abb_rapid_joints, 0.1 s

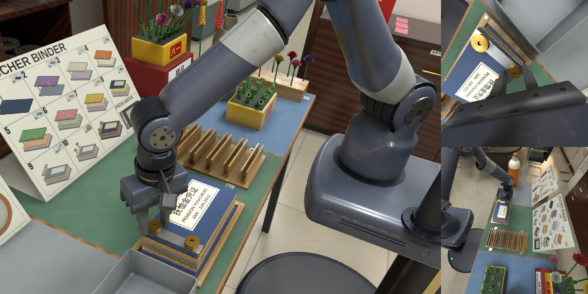R joints -46 52 79 -1 49 74, 413 362 84, 1 -1 -100, 47 88 0, 35. Torso joints 509. Base. Camera 158 784 621, 26 -77 -58, -91 -40 11
MoveAbsJ [-45.9,52.2,78.8,-0.6,48.9,74.4], vmax, fine, tool0;
g_MoveTo 34.7;
Set_torso [509.3];
Set_base [0.0,0.0,0.0];

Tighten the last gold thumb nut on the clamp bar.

MoveAbsJ [-45.9,52.4,78.4,-0.7,49.4,48.9], vmax, fine, tool0;
Set_base [0.1,0.0,0.0];
